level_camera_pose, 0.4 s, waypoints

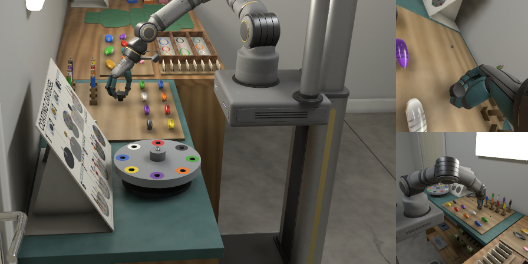R -220 744 1847, 0 100 0, -79 0 -62, 28, tips 13 17 104, 18 59 106, 3 57 105. Base. Camera 785, 2 43 90, 100 -5 0
R445686712500600500421500438028t500500500i500500500m500500500 B500500500

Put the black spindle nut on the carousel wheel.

R448675701500600500433500426013t501517496i499488497m500495498
